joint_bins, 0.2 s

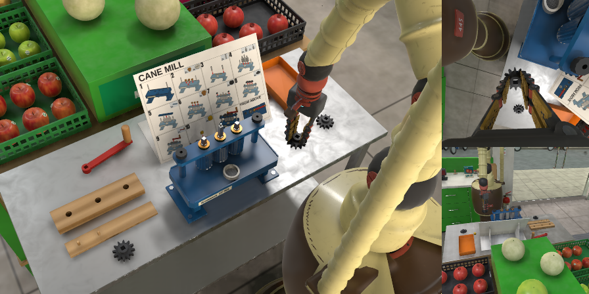R joints 14 -1 45 117 -1 19 59, 382 -87 182, 0 -1 -100, 95 32 0, 26. Torso joints 312. Base. Camera -171 591 1233, 48 -36 -80, -56 -83 3

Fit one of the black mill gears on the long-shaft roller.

109 115 119 135 127 141 112 1 128 128 128 128
